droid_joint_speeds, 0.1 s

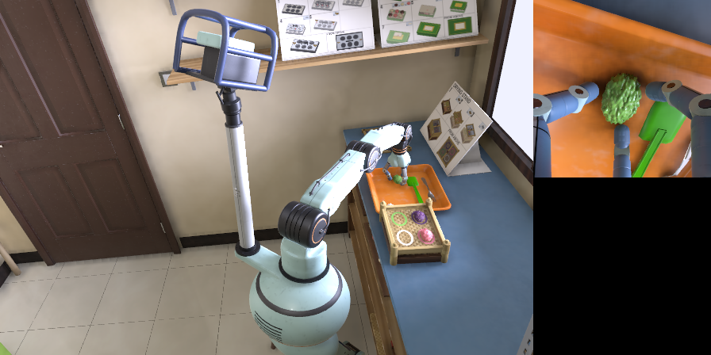R joints -3 74 29 0 68 69, 706 41 19, 5 0 -100, 42 -91 2, 54, tips 0 -35 146, 30 18 146, -31 17 146. Torso joints 296. Base. Camera -710 -619 1181, 55 60 -58, 66 -74 -14

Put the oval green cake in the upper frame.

[0.00, -0.01, 0.01, 0.00, 0.00, 0.00, 0.68, 0.000, 0.000, 0.000, -0.009, -0.004, 0.000, 0.011, -0.005, 0.000, 0.000, 0.000, 0.000, 0.00]
